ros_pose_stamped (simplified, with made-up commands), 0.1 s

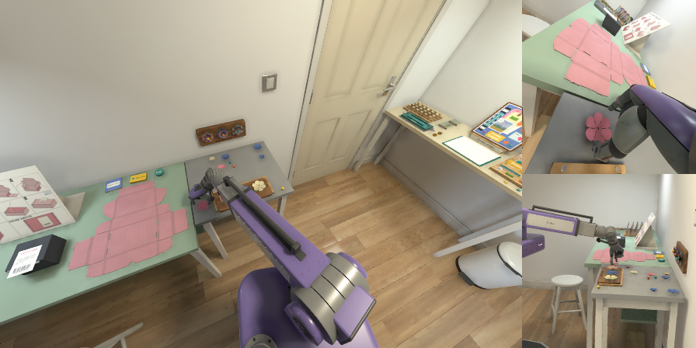R 525 394 36, 0 0 -100, 13 99 0, 38, tips 15 8 122, 16 86 123, 6 36 87, -9 32 78, -19 32 70. Base. Camera 32 161 816, 63 -10 -77, -15 -99 0
pose: {position: {x: 0.5247, y: 0.3939, z: 0.0363}, orientation: {x: 0.063, y: 0.998, z: -0.001, w: 0.002}}
gripper: {position: 0.0376}
thumb: {thumb_x: 0.0149, thumb_y: 0.0085, thumb_z: 0.1222}
index: {index_x: 0.0155, index_y: 0.0862, index_z: 0.1227}
middle: {middle_x: 0.0058, middle_y: 0.0360, middle_z: 0.0868}
ring: {ring_x: -0.0090, ring_y: 0.0316, ring_z: 0.0780}
little: {little_x: -0.0186, little_y: 0.0324, little_z: 0.0703}
base: {forward: 0.0000, left: 0.0000, turn_left: 0.000}

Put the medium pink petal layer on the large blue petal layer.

pose: {position: {x: 0.5248, y: 0.3927, z: 0.0344}, orientation: {x: 0.059, y: 0.998, z: -0.002, w: 0.002}}
gripper: {position: 0.0377}
thumb: {thumb_x: 0.0149, thumb_y: 0.0086, thumb_z: 0.1223}
index: {index_x: 0.0154, index_y: 0.0865, index_z: 0.1230}
middle: {middle_x: 0.0057, middle_y: 0.0360, middle_z: 0.0870}
ring: {ring_x: -0.0092, ring_y: 0.0316, ring_z: 0.0775}
little: {little_x: -0.0183, little_y: 0.0324, little_z: 0.0706}
base: {forward: -0.0002, left: -0.0002, turn_left: 0.000}
